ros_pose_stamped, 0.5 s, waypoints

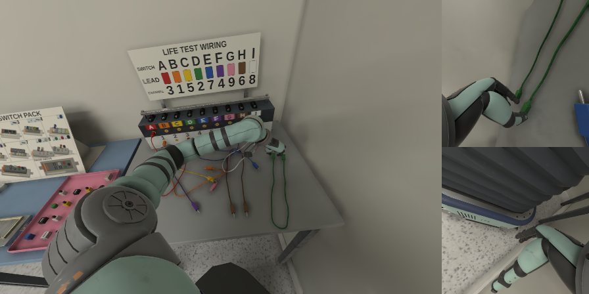R 57 -299 383, -21 -43 -88, 50 72 -47, 81, tips 13 -10 103, 18 89 104, 3 90 105. L 581 200 876, 36 16 -92, -41 91 0, 11, tips 12 -23 104, 13 -56 105, 5 -37 62. Base. Head 41 37. Camera 139 57 1346, 51 52 -69, 65 -76 -10
right_pose: {position: {x: 0.0570, y: -0.2993, z: 0.3828}, orientation: {x: -0.281, y: -0.928, z: 0.242, w: 0.041}}
right_gripper: {position: 0.0806}
right_thumb: {thumb_x: 0.0126, thumb_y: -0.0104, thumb_z: 0.1033}
right_index: {index_x: 0.0178, index_y: 0.0890, index_z: 0.1043}
right_middle: {middle_x: 0.0034, middle_y: 0.0897, middle_z: 0.1053}
left_pose: {position: {x: 0.5810, y: 0.2003, z: 0.8756}, orientation: {x: -0.208, y: 0.958, z: 0.042, w: 0.195}}
left_gripper: {position: 0.0109}
left_thumb: {thumb_x: 0.0122, thumb_y: -0.0228, thumb_z: 0.1042}
left_index: {index_x: 0.0127, index_y: -0.0560, index_z: 0.1052}
left_middle: {middle_x: 0.0051, middle_y: -0.0367, middle_z: 0.0623}
base: {forward: 0.0000, left: 0.0000, turn_left: 0.000}
head: {pan: 0.712, tilt: 0.640}

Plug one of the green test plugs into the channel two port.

right_thumb: {thumb_x: 0.0126, thumb_y: -0.0103, thumb_z: 0.1033}
right_middle: {middle_x: 0.0034, middle_y: 0.0896, middle_z: 0.1053}
left_pose: {position: {x: 0.5817, y: 0.2005, z: 0.8624}, orientation: {x: -0.208, y: 0.958, z: 0.042, w: 0.195}}
left_gripper: {position: 0.0111}
left_thumb: {thumb_x: 0.0127, thumb_y: -0.0236, thumb_z: 0.1042}
left_index: {index_x: 0.0125, index_y: -0.0563, index_z: 0.1052}
left_middle: {middle_x: 0.0050, middle_y: -0.0366, middle_z: 0.0624}
base: {forward: 0.0001, left: 0.0002, turn_left: 0.000}
